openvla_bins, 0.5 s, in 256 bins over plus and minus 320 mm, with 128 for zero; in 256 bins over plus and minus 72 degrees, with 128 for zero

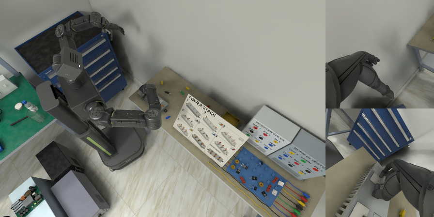R -138 -114 1401, 16 39 91, -71 -59 38, 11, tips 15 22 91, 15 54 92, 5 37 54, -8 35 49, -18 35 43. L -335 -536 1330, 6 47 88, -84 50 -21, 81, tips 13 10 103, 18 -89 104, 3 -90 105, -11 -90 102, -24 -88 86. Base. Camera 1211, -7 -47 -88

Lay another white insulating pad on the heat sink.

128 128 128 128 128 128 53 128 125 128 127 132 128 128 128 129 128 128 129 128 128 129 128 128 128 128 128 128 255 128 128 128 128 128 128 128 128 128 128 128 128 128 128 128 128 128 128
